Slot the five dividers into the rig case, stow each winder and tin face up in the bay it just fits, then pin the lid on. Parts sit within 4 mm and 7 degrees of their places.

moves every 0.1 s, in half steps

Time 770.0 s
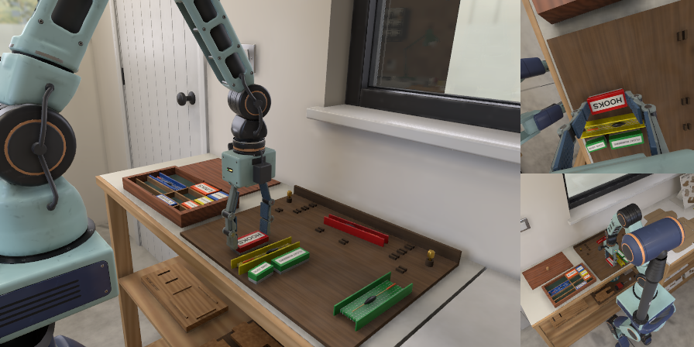C520 R493595426500600500575500566078e448452403

hold
hold
R500488500
R500474500
R498456502
R493444508498498500500
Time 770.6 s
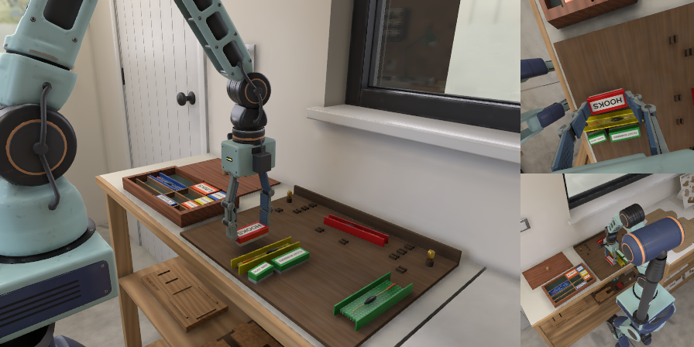C520 R492589426500600501575499566078e445449400

R480442527498488500500
R467450544500478502500
R462468549500470502500
R466486548500464500500
R469494546500462500500
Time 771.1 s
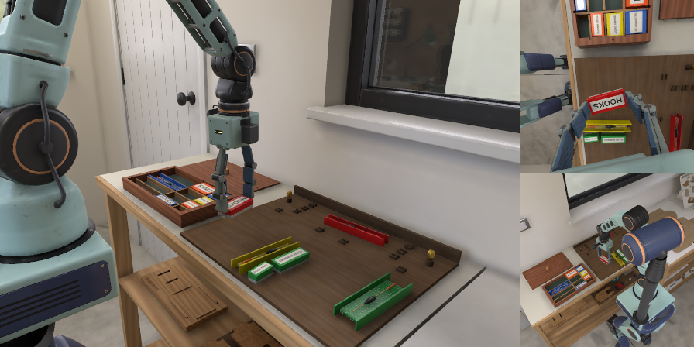C520 R485578436500600500559500581078e437446396

R471498542500462500500
R469500542500462502500
R471500542500464502500
R471500542502464500500
R469500540502462500500
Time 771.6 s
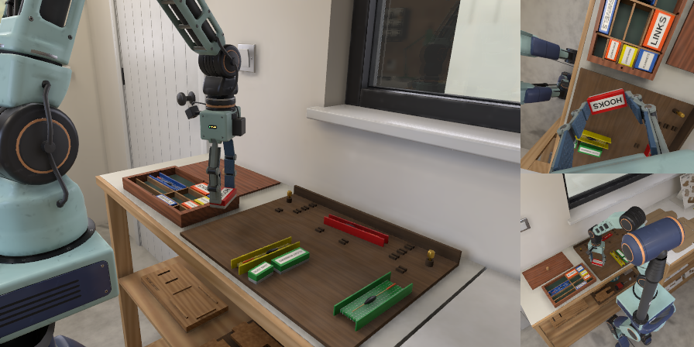C520 R476578449500600500523500597078e436447400

R469500540502464500500
R471500542500464500500
R471500542500462500500
R469500542500464500500
R469500542500464500500
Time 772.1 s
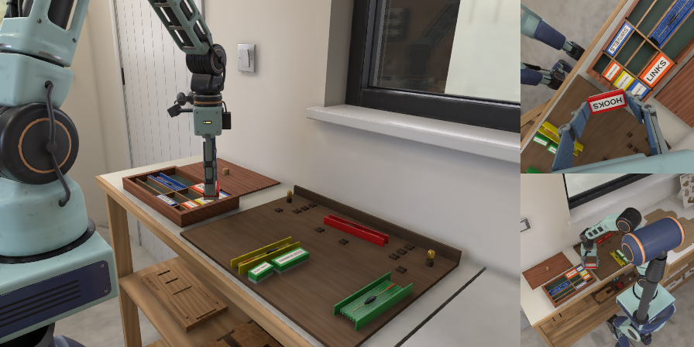C520 R467578460500600500489500599078e435448404

R471500542500462500500
R471500542502462500500
R469500542502464502500
R469500540500464500500
R471500542500464500500
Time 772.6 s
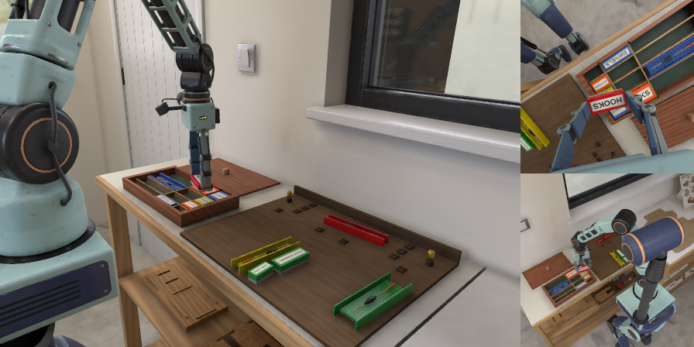C520 R459578472500600500454500589078e435450409

R467504546500464500500
R466506548500464500500
R466514548500470500500
R471518542502482500500
R478522528502490500500
